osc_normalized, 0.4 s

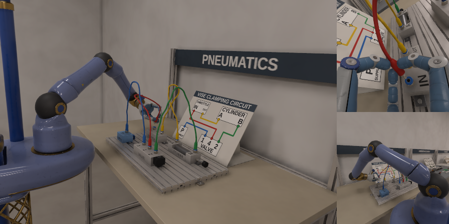R 579 52 120, 19 -92 -33, -52 20 -83, 12, tips 0 -13 131, 15 8 131, -11 6 131. Base. Camera -74 -1022 461, 54 81 -23, 84 -54 6

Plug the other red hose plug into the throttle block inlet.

[0.001, 0.001, -0.033, 0.000, 0.000, 0.000, 1.00, 0.000, 0.000, 0.000, 0.000, 0.000, 0.000, 0.000, 0.000, 0.000, 0.000, 0.000, 0.000]
